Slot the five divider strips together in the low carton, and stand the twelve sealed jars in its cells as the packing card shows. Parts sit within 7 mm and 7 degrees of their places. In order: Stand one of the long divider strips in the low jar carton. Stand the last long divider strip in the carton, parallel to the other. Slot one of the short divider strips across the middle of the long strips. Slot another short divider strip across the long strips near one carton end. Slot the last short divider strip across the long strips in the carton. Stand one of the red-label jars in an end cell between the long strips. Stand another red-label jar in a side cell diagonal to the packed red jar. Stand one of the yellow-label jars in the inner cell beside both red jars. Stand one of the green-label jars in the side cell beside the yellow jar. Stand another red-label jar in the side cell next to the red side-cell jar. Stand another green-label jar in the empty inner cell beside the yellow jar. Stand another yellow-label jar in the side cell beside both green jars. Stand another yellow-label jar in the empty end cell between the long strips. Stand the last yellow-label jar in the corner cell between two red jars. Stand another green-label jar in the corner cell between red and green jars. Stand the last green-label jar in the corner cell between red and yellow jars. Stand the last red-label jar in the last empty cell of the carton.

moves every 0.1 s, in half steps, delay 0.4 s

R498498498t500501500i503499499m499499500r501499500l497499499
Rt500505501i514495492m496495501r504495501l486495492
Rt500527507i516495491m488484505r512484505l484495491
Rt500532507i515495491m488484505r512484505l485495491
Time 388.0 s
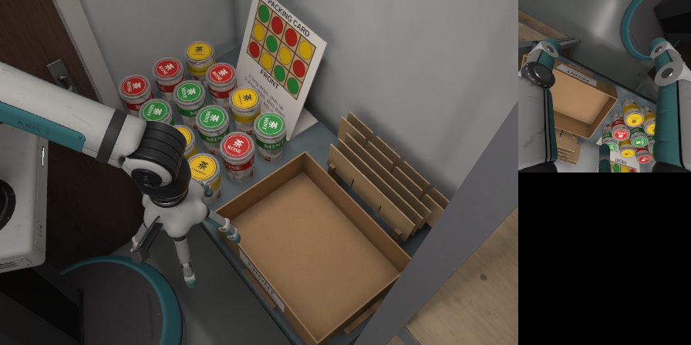C559 R464693336500600500481500598158t500410647i585472647m553573647r447573647l415472647e371593354

Rt500532505i514496490m488483504r512483504l486496490
Rt500532500i512496490m488483502r512483502l488496490
Rt500532497m488484501r512484501
Rt500532495m490486501r510486501
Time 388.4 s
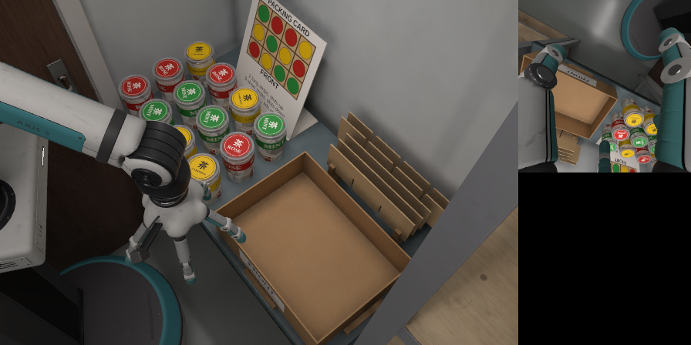C559 R464693336500600500481500598140t500424651i598468640m546564649r454564649l402468640e371593354

Rt500527493m491487500r509487500
Rt500518495m491488499r509488499
Rm491488499r509488499
Rm492489499r508489499
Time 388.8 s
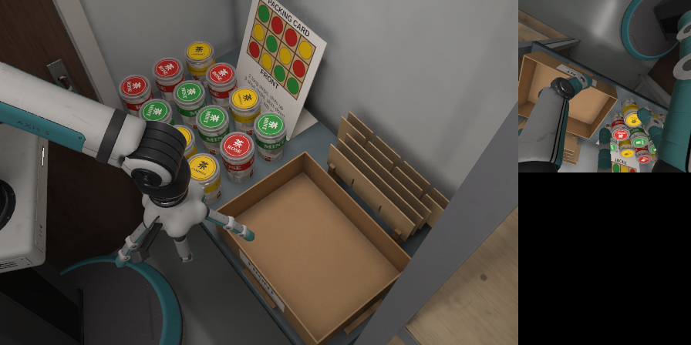C559 R464693336500600500481500598081t500465652i610464630m532545652r468545652l390464630e371593354

Rm492489499r508489499
Rm492489498r508489498
Rm492489497r508489497
Rm492488496r508488496
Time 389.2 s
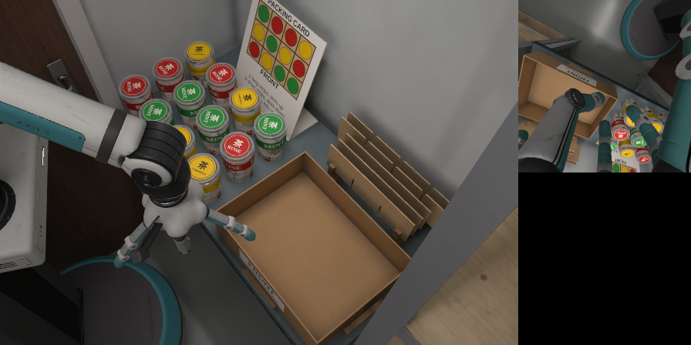C559 R464693336500600500481500598043t500488647i611464629m522531652r478531652l389464629e371593354

R498498498m493490496r507490496
hold
hold
hold
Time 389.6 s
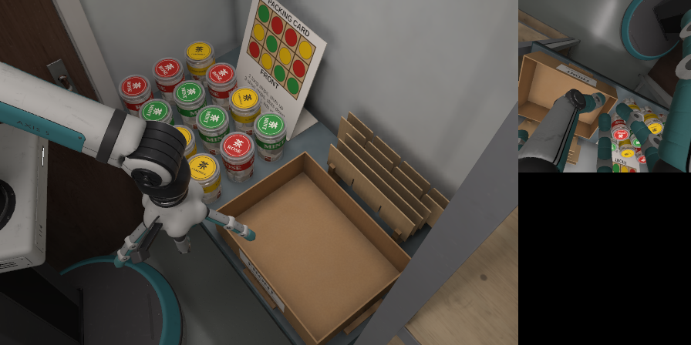C559 R464693336500600500481500598022t500488646i611464629m513519650r487519650l389464629e371593354

B503498504
B511492516
B521484532
R505502495 B531477547
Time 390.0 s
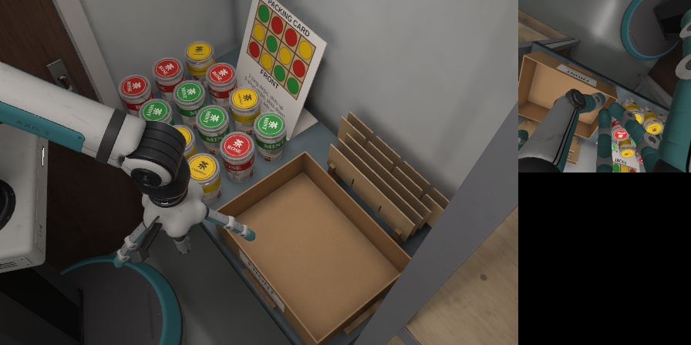C559 R464693336500600500481500598010t500488647i611464629m508511647r492511647l389464629e371593354

B540471558
B546468566
B548467571
B548467571
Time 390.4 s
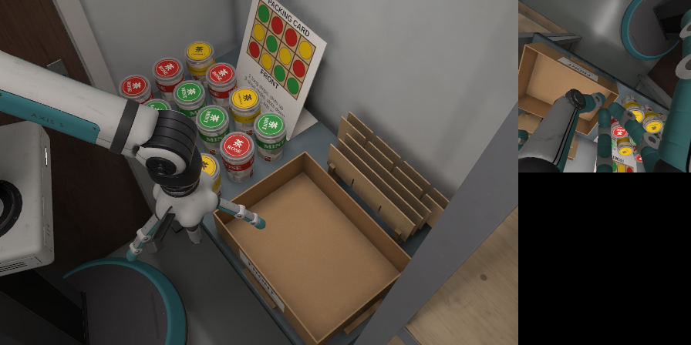C559 R471692341500600500474500597009t500488647i611464629m508510647r492510647l389464629e376593353

B545469566
B539473558
B530479547
B521485532
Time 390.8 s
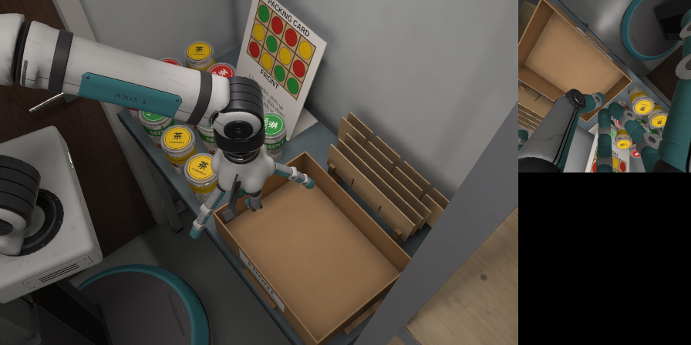C559 R494693357500600500456500590009t500488647i611464629m508510647r492510647l389464629e397593351

B510492516
hold
hold
hold
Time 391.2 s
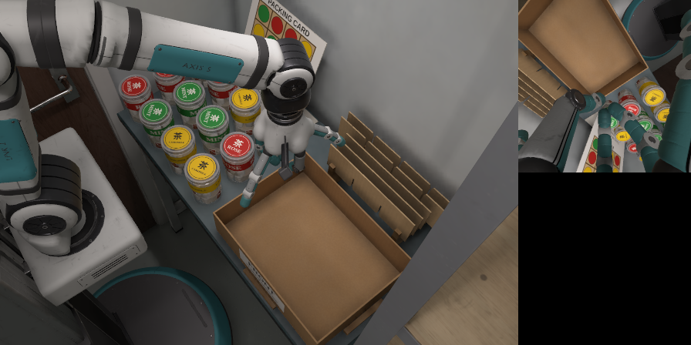C559 R510693374499600500442500581009t500488647i611464629m508510647r492510647l389464629e415593352

hold
hold
hold
hold
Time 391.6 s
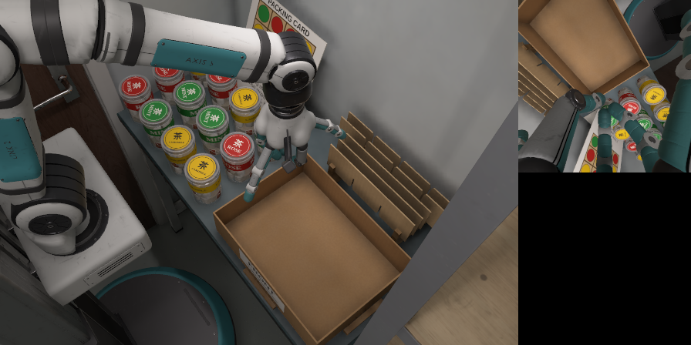C559 R509692375500600500441500581009t500488647i611464629m508510647r492510647l389464629e418593353

hold
R507504503500506500500
R518512507500514500500
R533522512500522500500
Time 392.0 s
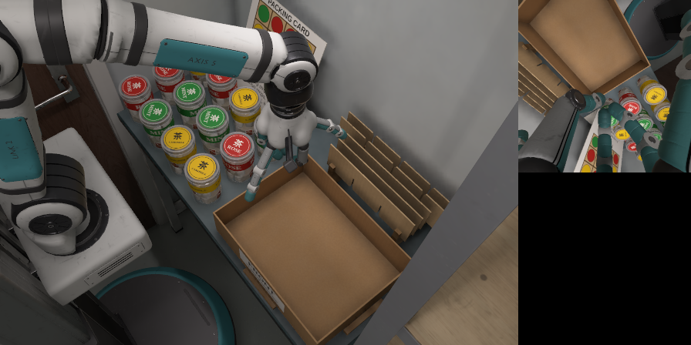C559 R510693376500600500441500581009t500488647i611464629m508510647r492510647l389464629e418593353

R544528516500530500500
R550534519500534500500
R553534520500536500500
R551534521500538498500
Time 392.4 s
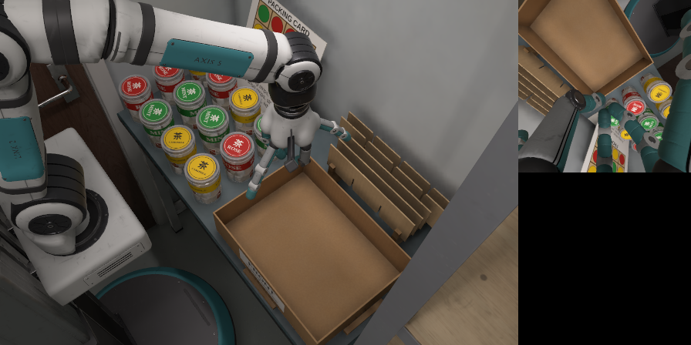C559 R513695377500600500446500584009t500488647i611464629m508510647r492510647l389464629e421593353

R551534521502538498500
R551534521502536498500
R550534519500536500500
R550534519500538500500
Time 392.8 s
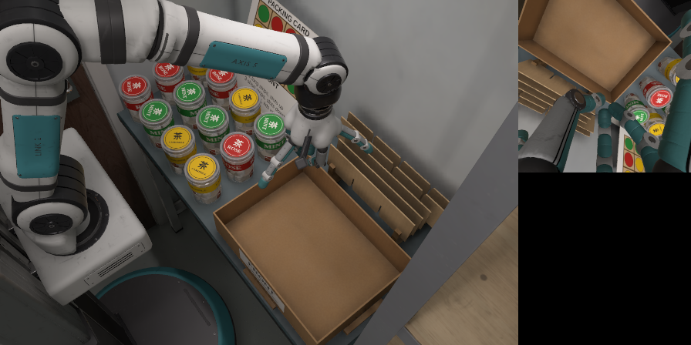C559 R524702382499600499470500595009t500488647i611464629m508510647r492510647l389464629e433596357

R551534521502538498500
R551534521502536498500
R551534521500536500500
R551534521500536500500
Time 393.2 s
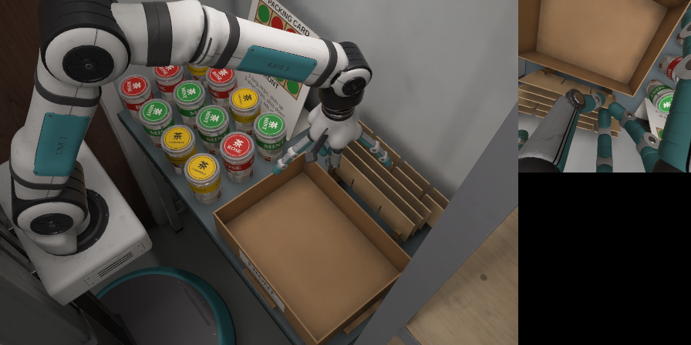C559 R535710387499600499497501600009t500488647i611464629m508510647r492510647l389464629e445602361

R551534521500536498500
R551532521502538498500
R551532521502538498500
R551534521500536498500
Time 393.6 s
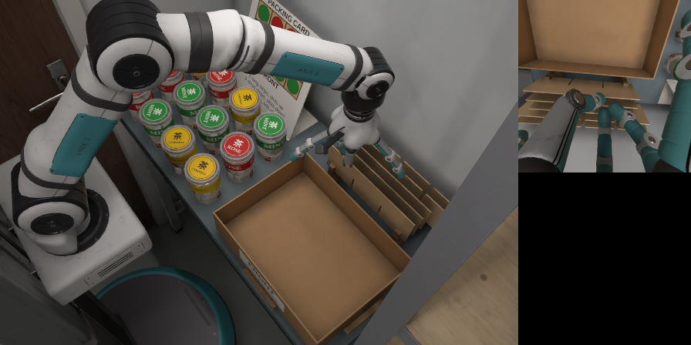C559 R546717392499600500524501597009t500488647i611464629m508510647r492510647l389464629e457609365

R551534521500536498500
R551534521502536500500
R550532519502536500500
R544530518500532498500
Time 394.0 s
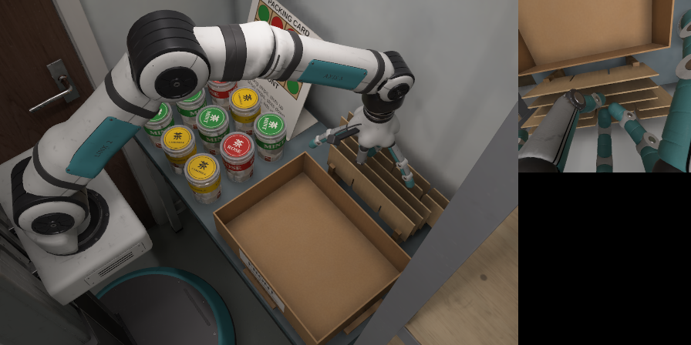C559 R557725397500600500550500587009t500488647i611464629m508510647r492510647l389464629e467619369

R538526515500528498500
R527518511500520498500
R517510505502512500500
R507502503502506500500
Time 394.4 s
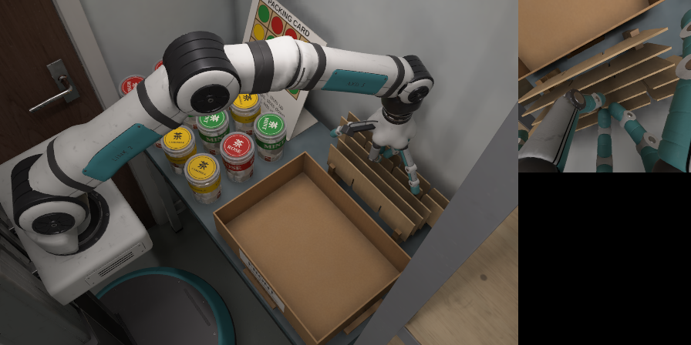C559 R569732401499600500571501570009t500488647i611464629m508510647r492510647l389464629e477632372

hold
hold
hold
hold
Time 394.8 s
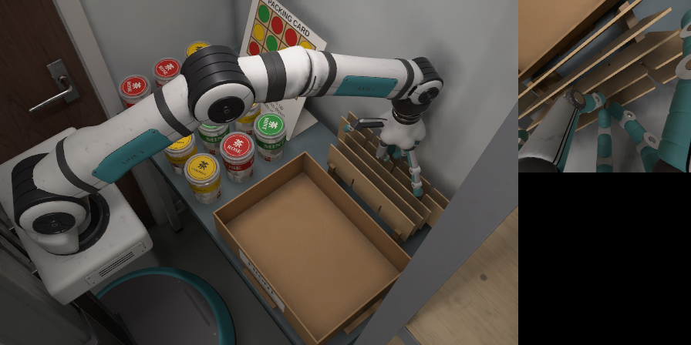C559 R574736404499600500580500560009t500488647i611464629m508510647r492510647l389464629e482641374

R498508498
R498518498500500498500
R500522498
R500518498
R498516498
R498514498
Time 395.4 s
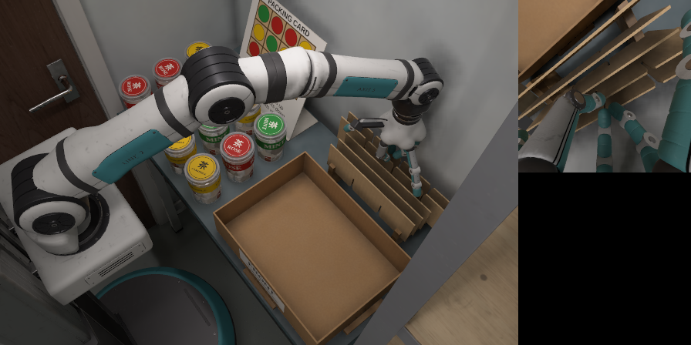C559 R574737404500600500580500560009t500488647i611464629m508510647r492510647l389464629e482641374

hold
hold
R498498500
hold
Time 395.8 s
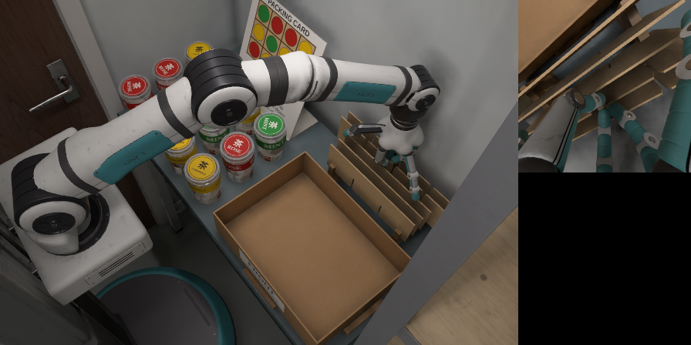C559 R574741404500600500580500560009t500488647i611464629m508510647r492510647l389464629e483643374

R498498498
hold
hold
R498496498
